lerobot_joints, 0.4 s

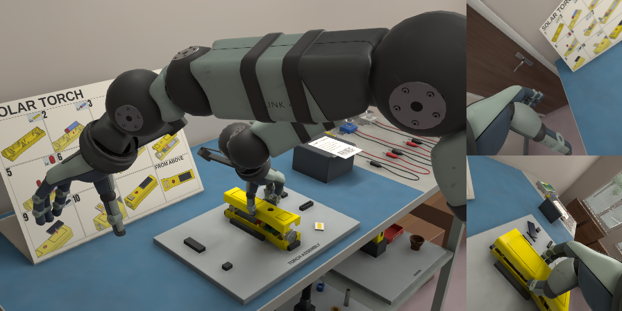R joints 120 -15 16 69 71 -54 74, 528 -202 68, 3 -1 -100, -36 -93 0, 36, tips 13 15 104, 19 63 106, 5 63 105, -8 36 47. L joints 147 10 17 80 22 -29 -14, 633 203 242, 0 0 -100, -100 0 0, 81, tips 13 10 103, 18 -89 104, 3 -89 105, -11 -90 102. Torso joints 658. Base. Camera 258 658 602, 33 -84 -43, -93 -38 3
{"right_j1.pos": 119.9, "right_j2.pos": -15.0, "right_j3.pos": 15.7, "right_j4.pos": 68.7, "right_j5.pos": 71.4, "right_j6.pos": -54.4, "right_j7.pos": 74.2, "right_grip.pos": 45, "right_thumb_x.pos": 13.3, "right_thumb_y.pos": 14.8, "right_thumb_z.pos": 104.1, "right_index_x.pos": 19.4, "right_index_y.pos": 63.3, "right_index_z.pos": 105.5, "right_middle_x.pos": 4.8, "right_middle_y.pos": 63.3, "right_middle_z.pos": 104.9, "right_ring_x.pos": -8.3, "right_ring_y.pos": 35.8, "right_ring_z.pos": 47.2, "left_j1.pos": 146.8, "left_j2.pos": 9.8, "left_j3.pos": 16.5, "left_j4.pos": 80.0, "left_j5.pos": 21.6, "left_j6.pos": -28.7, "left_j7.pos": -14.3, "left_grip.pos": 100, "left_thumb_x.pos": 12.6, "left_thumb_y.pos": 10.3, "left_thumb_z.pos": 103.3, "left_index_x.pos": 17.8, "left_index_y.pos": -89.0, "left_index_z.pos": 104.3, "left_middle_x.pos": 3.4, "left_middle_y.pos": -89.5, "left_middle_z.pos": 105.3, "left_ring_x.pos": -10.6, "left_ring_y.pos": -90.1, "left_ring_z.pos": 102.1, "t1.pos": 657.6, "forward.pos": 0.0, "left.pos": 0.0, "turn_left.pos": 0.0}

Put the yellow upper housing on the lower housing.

{"right_j1.pos": 119.9, "right_j2.pos": -14.2, "right_j3.pos": 17.2, "right_j4.pos": 70.7, "right_j5.pos": 71.5, "right_j6.pos": -52.1, "right_j7.pos": 76.2, "right_grip.pos": 26, "right_thumb_x.pos": 13.9, "right_thumb_y.pos": 32.0, "right_thumb_z.pos": 101.0, "right_index_x.pos": 18.7, "right_index_y.pos": 54.0, "right_index_z.pos": 104.0, "right_middle_x.pos": 5.3, "right_middle_y.pos": 55.1, "right_middle_z.pos": 102.9, "right_ring_x.pos": -8.3, "right_ring_y.pos": 35.9, "right_ring_z.pos": 47.1, "left_j1.pos": 146.7, "left_j2.pos": 9.8, "left_j3.pos": 16.5, "left_j4.pos": 80.0, "left_j5.pos": 21.6, "left_j6.pos": -28.7, "left_j7.pos": -14.4, "left_grip.pos": 100, "left_thumb_x.pos": 12.6, "left_thumb_y.pos": 10.3, "left_thumb_z.pos": 103.3, "left_index_x.pos": 17.8, "left_index_y.pos": -89.0, "left_index_z.pos": 104.3, "left_middle_x.pos": 3.4, "left_middle_y.pos": -89.5, "left_middle_z.pos": 105.3, "left_ring_x.pos": -10.6, "left_ring_y.pos": -90.1, "left_ring_z.pos": 102.1, "t1.pos": 657.6, "forward.pos": 0.1, "left.pos": 0.0, "turn_left.pos": 0.0}
